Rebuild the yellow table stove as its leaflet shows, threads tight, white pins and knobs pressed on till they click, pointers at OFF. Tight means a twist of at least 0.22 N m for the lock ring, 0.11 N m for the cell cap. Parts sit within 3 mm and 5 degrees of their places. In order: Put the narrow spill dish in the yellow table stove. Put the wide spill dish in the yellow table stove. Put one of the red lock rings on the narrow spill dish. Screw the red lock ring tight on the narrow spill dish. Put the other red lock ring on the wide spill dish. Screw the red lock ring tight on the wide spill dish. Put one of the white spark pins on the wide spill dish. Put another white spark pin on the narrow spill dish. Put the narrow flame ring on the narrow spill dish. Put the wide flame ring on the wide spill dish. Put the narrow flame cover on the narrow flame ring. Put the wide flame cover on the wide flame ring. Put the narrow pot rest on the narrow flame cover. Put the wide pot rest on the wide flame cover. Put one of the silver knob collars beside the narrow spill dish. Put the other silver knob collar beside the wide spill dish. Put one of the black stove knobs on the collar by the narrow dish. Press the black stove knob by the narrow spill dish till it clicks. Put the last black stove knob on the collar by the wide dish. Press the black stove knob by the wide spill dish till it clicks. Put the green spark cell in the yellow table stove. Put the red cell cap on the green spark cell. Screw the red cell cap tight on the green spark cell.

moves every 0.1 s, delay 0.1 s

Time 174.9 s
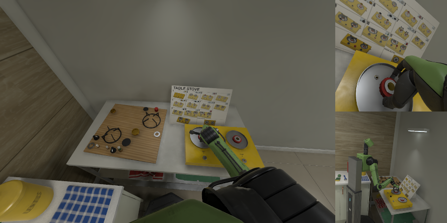C548 R555661341499600502545498589032t513515624i516580625m507545563r490543556e582622254 E482548

Rt501495500i500504500m500499505r500498504
Rm500498507r500497506
Rt501498500i499501500m500499509r500498508
Rt501500500i499499500m500500506
Rm500501504r500500504
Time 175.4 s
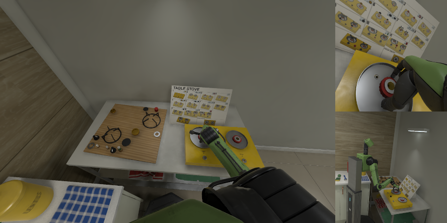C548 R555661341499600502545499589038t514510624i516584625m507543569r490540561e582622254 E482548

Rm500500502r500500503
Rm500500502
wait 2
R499500501499495497500
R499500501498491494500
R498500501497488493500
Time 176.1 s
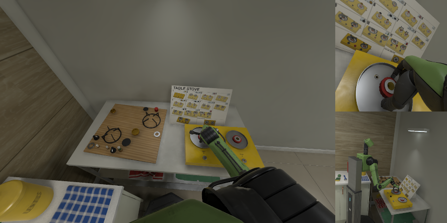C548 R555661341501600502543498590037t515511624i515583625m507543574r490540566e582622254 E482548

R498500501497487493500
R498500500498486492500
R499500500498486492500
R499500500499486492500
R498500500499487493500
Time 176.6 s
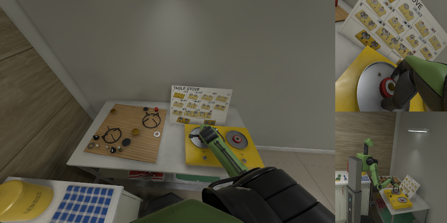C548 R555661341514599499521498598037t515511624i515583625m507543574r490540566e581623254 E482548

R498500500500491496500
hold
hold
R500500499t500504500i500496500
R500500498t500512500i500489500
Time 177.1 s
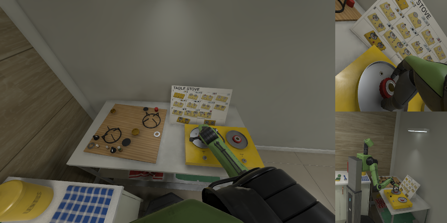C548 R555661341521598501508498600037t515511624i515583625m507543574r490540566e581623253 E482548

Rt501507500i501494500m500500499r500500499
R500500499499501500500t501514498i502486498m500500497r500500497
R500500499499504502500t502522496i503477495
R501499500500508504500t501523495i502474494m500500497r500500497
R501499500501510505500t502525494i502472493m500500497r500500497
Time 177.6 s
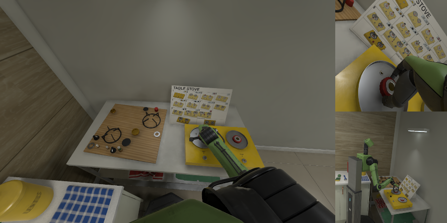C548 R555661341520598500509498600029t515517624i516579626m507544572r490541564e581623253 E482548

R501499499501511505500m500500497
R502499498501512506500t504525494m500500497r500500497
R503499498501512506500t506525494i502473494m500500497r500501497
R503499498502511506500
R503499498502511506500t507525494m500500497r500501497
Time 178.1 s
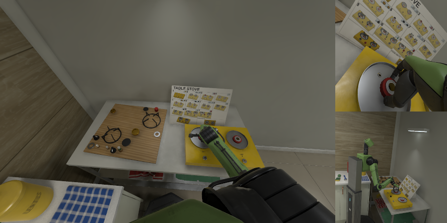C548 R554661341509600499528498596028t512518624i516578625m507544568r490541560e581623254 E482548

R503499498502512506500
R503500498502511506500
R502500499502508504500t508524495m500501498r500501499
R500499499
Rt510524494r500501499
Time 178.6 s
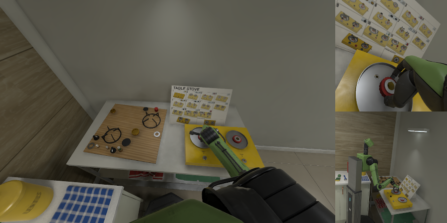C548 R555661341500600502544498590027t511519624i516578625m507544564r490542557e582622253 E482548

hold
Rt508518496i501480496
Rt502506499i500493499
Rt500499500i500501500
Rt500498500i500502500r500500501
Rt500497500i500503500
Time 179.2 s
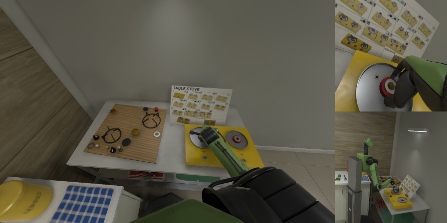C548 R555661341499600502545498590030t511517624i516580625m507545563r490543556e582622253 E482548

Rt500496500i500503500
R500500500500500500500t502493500i500504500m500499505r500498504
Rt503495501i500502500m500500506r500498506
R500500500i499499500m500500507r500498507
Rt502499500m500500506r500499505
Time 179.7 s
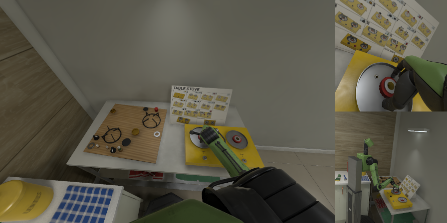C548 R555661341499600502545498589038t512511624i516585626m507544567r490541560e582622253 E482548

Rm500499505r500500504
Rr500500502
Rt501500500
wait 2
R499500500499495497500
R499500501497490494500
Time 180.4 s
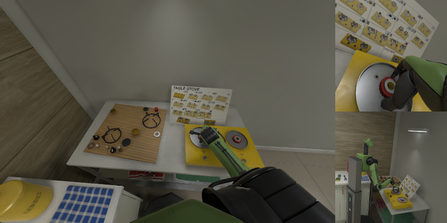C548 R555661341499600502545498589038t515510624i515583626m507543574r490540566e582622253 E482548

R498500501497488493500
R498500501497487493500
R498500501498487492500
R499500501498486492500
R499500500499486492500
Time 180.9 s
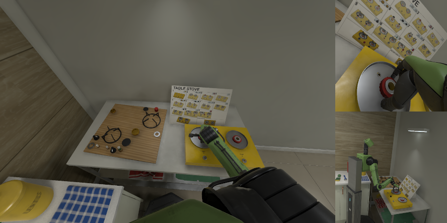C548 R555661341511599499526498597038t515510624i515583626m507543574r490540566e581623254 E482548

R498500500499487493500
R498500500499491495500
R499500500
hold
hold
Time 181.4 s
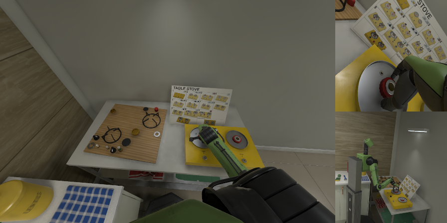C548 R555661341522598500507499600038t515510624i515583626m507543574r490540566e581623254 E482548

hold
hold
R500500499
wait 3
Rt500508500i500492500
Rt500503500i500497500
Rt500512499i501489499m500500499r500500499
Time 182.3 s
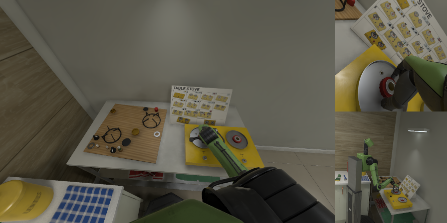C548 R555661341521598500508499600033t515513624i515580626m507543574r490540566e581623253 E482548

Rt501519497i502480497m500500497r500500497
Rt502526494i503473494
Rm500500497r500500497
R500500499501502502500t502528493i503471492m500500497r500500497
R500499499501507504500m500500497
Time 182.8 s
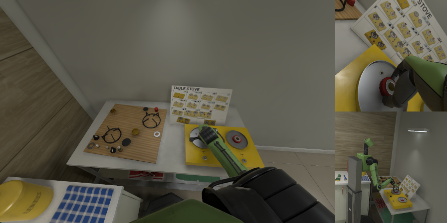C548 R555661341521598500508499600027t515518624i515578625m507543570r490540562e581623253 E482548

R501499500501510506500m500500497r500501497
R501500500501511506500t504527493m500500497r500501497
R502499499501512506500
R503499499501512506500t508528493i504471493m500500497r500501497
R503499499502512506500
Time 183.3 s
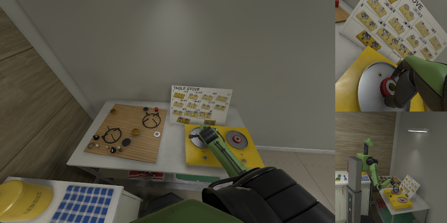C548 R554661341512599499522498597027t510518624i515578625m507543566r490541558e581623254 E482548

R503499498502512506500t511528493m500501498
R503500498502512506500
R503500498502512506500
R502500498502510505500t513528493m500501499r500501500
R502500498
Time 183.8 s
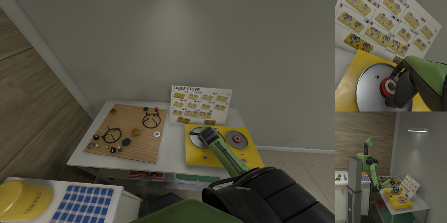C548 R555661341501600502540498591027t509518624i518578626m507544564r490542556e582622253 E482548

Rt516528493
hold
Rt517528493
Rt509514498i499485498
R501500499t499500500i500499500
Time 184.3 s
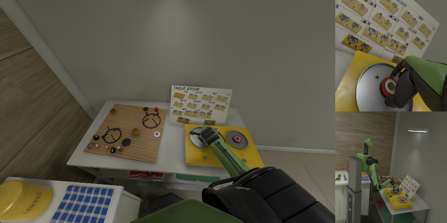C548 R555661341499600503544498590028t509518624i518578626m507545563r490543556e583622253 E482548

Rt499499500i500501500
Rt500497500i500502500
Rt500496500i500503500
Rt502492500i499504500m500499503r500499502
R500499500t504494500i497505499m500499507r500498506
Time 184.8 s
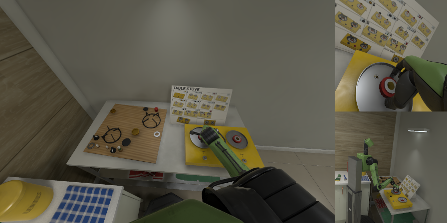C548 R555661341499600502545498589034t508515624i519582626m507545563r490543556e583622253 E482548

Rt505497501i497502500m500498507r500497507
Rt505500501i498498500m500499507r500498506
Ri499497500m500500505r500499504
Rr500500503
hold
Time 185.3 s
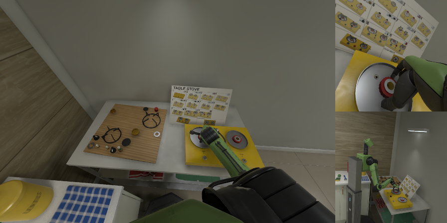C548 R555661341499600502545498589037t514511625i515583626m507543573r490540564e583622253 E482548

hold
R499495500500502500500t501498500i500503500m500500501
R499490500499504500500
R500484500499506499500t500498500
R500481500498507499500
R500480500499507499500
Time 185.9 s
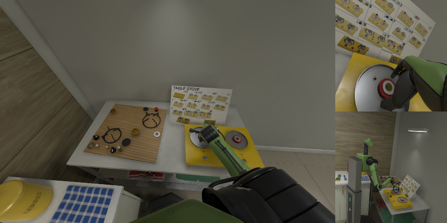C548 R555657341499600502549499587040t515509625i515585625m507544574r490540566e582622255 E482548

R499482500499506500500
R500488500
R500495500500502500500
hold
hold
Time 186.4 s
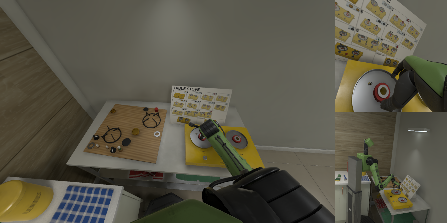C548 R555650341500600500557500582040t515509625i515585625m507544574r490540566e581622260 E482548

hold
B500500506
B500500517
B500500531
R499500501 B500500544
R498500501 B500500555
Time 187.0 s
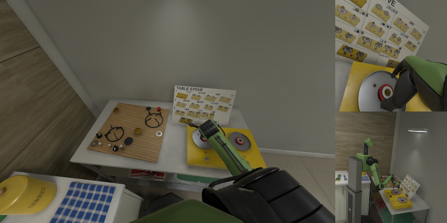C548 R555650341500600501557500582040t515509625i515585625m507544574r490540566e581622260 E482548

B500500564
B500500572
R499500500500499500500 B500500577
B500500580
B500500581
